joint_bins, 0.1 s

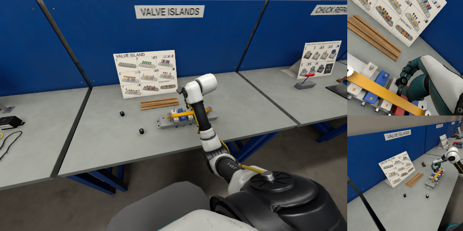R joints 29 18 114 11 -104 14, 514 -320 115, 0 0 -100, 99 -17 0, 17, tips 15 32 124, 24 64 125, 6 64 124, -10 42 56, -22 42 51. Torso joints 332. Base. Head -23 46. Camera 88 -35 571, 61 -27 -74, -39 -92 2

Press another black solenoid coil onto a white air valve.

127 128 128 128 129 128 6 128 128 128 128 128 128 128 128 128 128 128 128 128 128 128 128 128 128 128 128 128
